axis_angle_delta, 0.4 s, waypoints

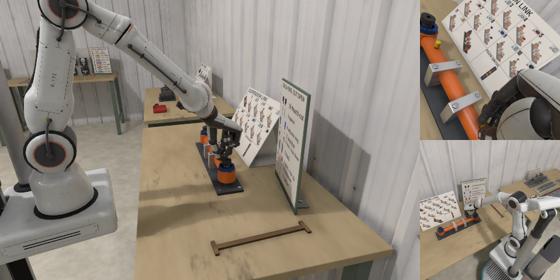R 604 75 103, -1 0 -100, 95 32 -1, 0, tips 22 54 177, 34 75 178, 8 75 177, -14 59 83, -31 58 76. Base. Camera 201 -772 549, 36 85 -38, 92 -40 -3

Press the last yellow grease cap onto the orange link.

position: 0.0 0.0 -0.9; rotation: 0.22 0.30 -0.93 0.4; gripper: 0.0; thumb: 0.1 1.7 -0.5; index: -0.2 -0.9 -0.3; middle: 0.0 -0.6 -0.3; ring: 0.0 0.2 -0.3; little: 0.0 0.1 -0.3
base: 0.0 0.0 0.0
